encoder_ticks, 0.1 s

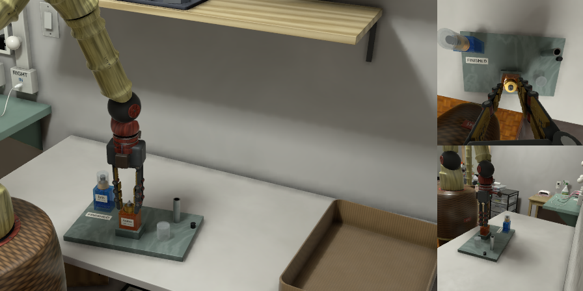R joints 8 5 41 111 0 23 144, 439 -56 114, 0 0 -100, 47 -88 0, 37. Torso joints 256. Camera -577 -1074 990, 73 52 -44, 59 -80 3
2138,2102,2512,3314,2050,2307,3682,37,256

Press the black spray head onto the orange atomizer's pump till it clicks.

2138,2103,2512,3314,2050,2307,3683,37,256
